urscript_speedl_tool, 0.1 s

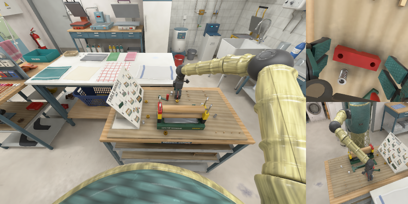R 215 647 745, 0 100 1, -11 1 -99, 100. Base. Camera 685, 0 71 70, 100 0 0

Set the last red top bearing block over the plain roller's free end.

speedl(in_tool([-0.001, -0.003, 0.004, 0.00, 0.00, 0.00]), a=5)
rq_move(108)
set_base([0.000, 0.000, 0.00])
